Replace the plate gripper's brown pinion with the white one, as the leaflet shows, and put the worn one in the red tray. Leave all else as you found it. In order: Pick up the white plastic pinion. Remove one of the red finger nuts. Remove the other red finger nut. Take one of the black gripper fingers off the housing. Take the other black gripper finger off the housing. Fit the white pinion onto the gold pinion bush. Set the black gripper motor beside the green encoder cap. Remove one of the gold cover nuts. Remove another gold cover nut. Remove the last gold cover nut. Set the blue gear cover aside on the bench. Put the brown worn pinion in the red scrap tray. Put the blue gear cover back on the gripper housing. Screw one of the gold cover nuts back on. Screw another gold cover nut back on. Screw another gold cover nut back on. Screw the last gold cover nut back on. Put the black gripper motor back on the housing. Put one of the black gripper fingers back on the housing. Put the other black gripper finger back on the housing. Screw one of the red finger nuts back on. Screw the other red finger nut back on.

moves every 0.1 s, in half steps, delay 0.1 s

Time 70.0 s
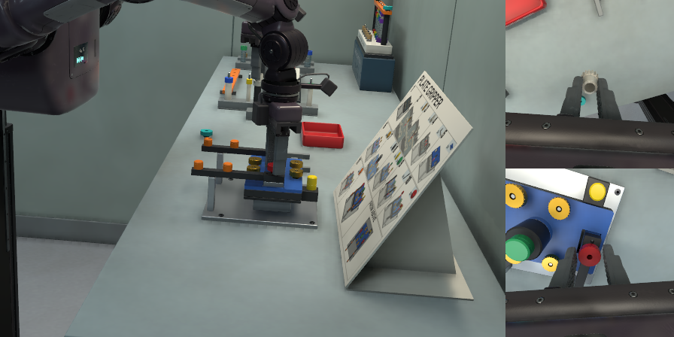C518 R517605574500600500519500402033e458516531 L509586683500600500452500412018e451508729

R498498498500540500500
R498498500
hold
hold
R498500498500500500467
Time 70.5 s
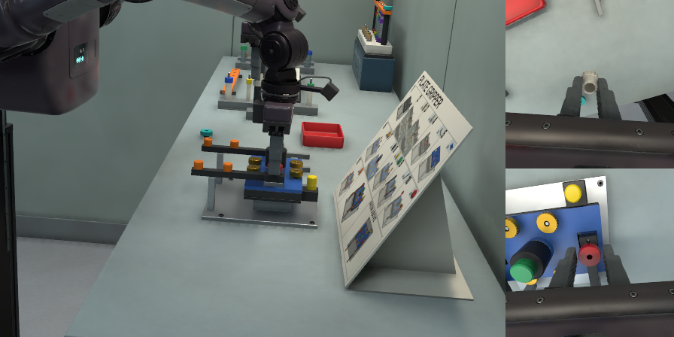C518 R517605574500600500491500400033e458516531 L509586683500600500452500412018e451508729

hold
hold
hold
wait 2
R496498500500474500500
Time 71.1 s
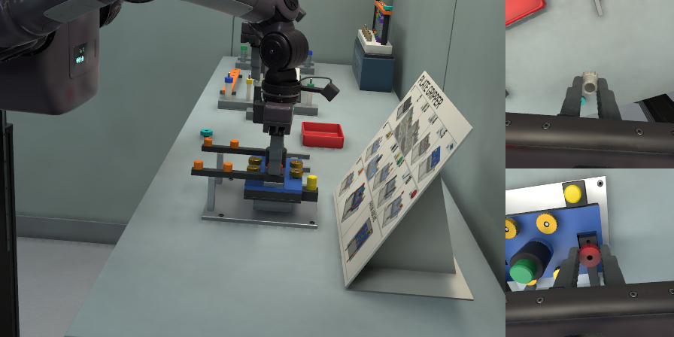C518 R517605574500600500490500400026e459516531 L509586683500600500452500412018e451508729

R496498500500430500500
R496498500500400500500e497480516
R498498498500392500500
R498498498500392500500
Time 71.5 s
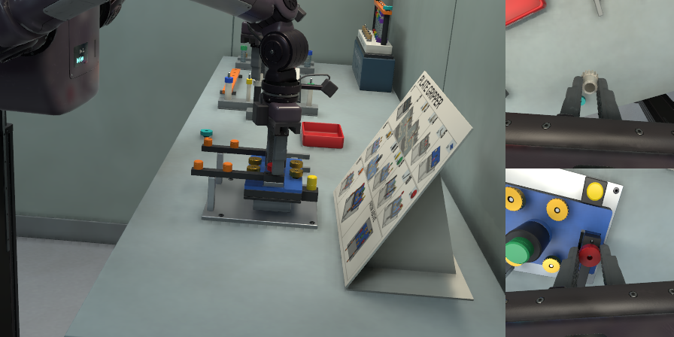C518 R517605574500600500535500406026e458513533 L509586683500600500452500412018e451508729

R498498498500392500500
R496498498500390500500e502496506
R496498498500392500500
R498500498500392500500e504504500
